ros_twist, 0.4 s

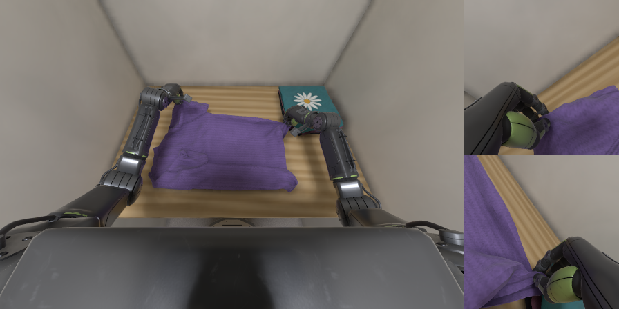R 592 -268 79, 28 -1 -96, 87 42 25, 0, tips 18 48 121, 22 60 127, 1 52 125, -13 48 121, -28 50 110. L 665 241 141, 30 0 -95, -95 0 -30, 0, tips 19 -49 120, 23 -62 127, 4 -52 124, -13 -50 122, -28 -52 109. Base. Head 0 60. Camera 91 0 647, 50 0 -87, 0 -100 0

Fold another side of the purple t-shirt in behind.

right_twist: {linear: {x: -0.018, y: 0.000, z: 0.034}, angular: {x: 0.00, y: -0.23, z: 0.00}}
right_gripper: {position: 0.000}
right_thumb: {thumb_x: -0.001, thumb_y: 0.003, thumb_z: -0.002}
right_index: {index_x: 0.000, index_y: 0.000, index_z: 0.000}
right_middle: {middle_x: 0.000, middle_y: 0.000, middle_z: 0.000}
right_ring: {ring_x: 0.000, ring_y: 0.000, ring_z: 0.000}
right_little: {little_x: 0.000, little_y: 0.000, little_z: 0.000}
left_twist: {linear: {x: -0.047, y: -0.002, z: 0.071}, angular: {x: 0.00, y: -0.21, z: 0.00}}
left_gripper: {position: 0.000}
left_thumb: {thumb_x: 0.000, thumb_y: 0.000, thumb_z: 0.000}
left_index: {index_x: 0.000, index_y: 0.000, index_z: 0.000}
left_middle: {middle_x: 0.000, middle_y: 0.000, middle_z: 0.000}
left_ring: {ring_x: 0.000, ring_y: 0.000, ring_z: 0.000}
left_little: {little_x: 0.000, little_y: 0.000, little_z: 0.000}
cmd_vel: {linear: {x: 0.000, y: 0.000}, angular: {z: 0.000}}
head: {pan: 0.00, tilt: 0.00}
